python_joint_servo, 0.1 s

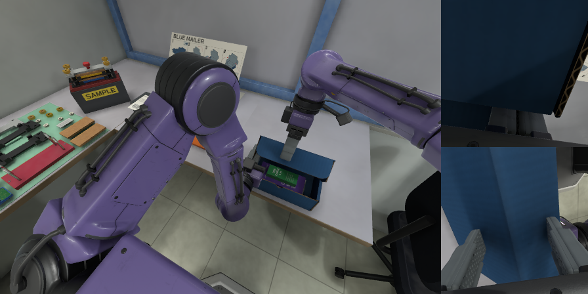R joints 118 0 63 59 -5 -113 -3, 517 22 180, -23 0 -97, -97 -1 23, 71. L joints 131 -14 21 127 -11 111 -43, 529 111 110, 100 1 1, -1 100 -1, 7. Torso joints 680. Base. Camera 119 37 574, 59 31 -75, 46 -89 0
right.servo_j([2.054, 0.001, 1.103, 1.028, -0.090, -1.977, -0.058])
right.gripper.move(0.071)
left.servo_j([2.291, -0.251, 0.374, 2.222, -0.190, 1.937, -0.755])
left.gripper.move(0.007)
torso.move(0.680)
base.move(0.000, 0.000, 0.000)

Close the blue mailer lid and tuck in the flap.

right.servo_j([1.917, -0.116, 1.071, 0.744, 0.047, -2.170, -0.063])
right.gripper.move(0.070)
left.servo_j([2.291, -0.255, 0.373, 2.223, -0.194, 1.946, -0.751])
left.gripper.move(0.000)
